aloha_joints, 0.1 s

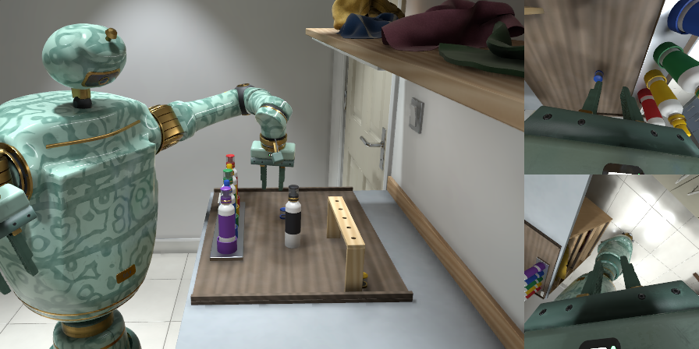R joints 105 94 -65 133 -103 124 14, 299 -342 214, 6 26 -96, -20 -94 -26, 32. L joints 130 79 -114 131 -132 133 -67, 332 380 126, -12 21 -97, -93 -37 4, 34. Torso joints 303. Base. Camera 900 -699 570, -46 83 -32, 87 48 0
[2.261, 1.378, -1.983, 2.286, -2.309, 2.319, -1.163, 0.31, 1.831, 1.638, -1.143, 2.317, -1.791, 2.160, 0.247, 0.29, 0.303, 0.000, 0.000, 0.000]

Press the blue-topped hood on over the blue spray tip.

[2.187, 1.497, -2.039, 2.262, -2.403, 2.163, -1.282, 0.31, 1.830, 1.638, -1.144, 2.316, -1.793, 2.161, 0.246, 0.29, 0.303, 0.000, 0.000, 0.000]
